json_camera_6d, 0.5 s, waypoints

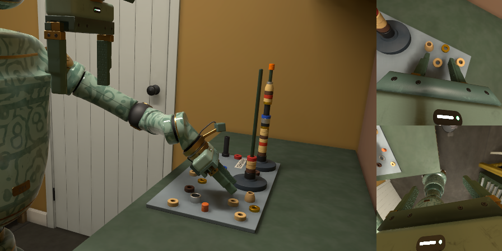R -163 -69 532, -6 97 24, -28 21 -94, 110. L 114 157 908, 69 72 9, -11 23 -97, 46. Base. Camera 428, 6 -97 -24
{"right": {"position": [-0.163, -0.069, 0.532], "rotation": [0.959, 0.119, -0.258, -0.279, 0.211, -0.937], "gripper": 0.110}, "left": {"position": [0.114, 0.157, 0.908], "rotation": [0.716, -0.656, -0.239, -0.115, 0.227, -0.967], "gripper": 0.046}, "base": [0.000, 0.000, 0.000]}

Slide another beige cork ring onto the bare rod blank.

{"right": {"position": [-0.163, -0.069, 0.533], "rotation": [0.959, 0.118, -0.258, -0.279, 0.211, -0.937], "gripper": 0.110}, "left": {"position": [0.118, 0.197, 0.916], "rotation": [0.716, -0.657, -0.238, -0.116, 0.225, -0.968], "gripper": 0.046}, "base": [0.000, 0.000, 0.000]}
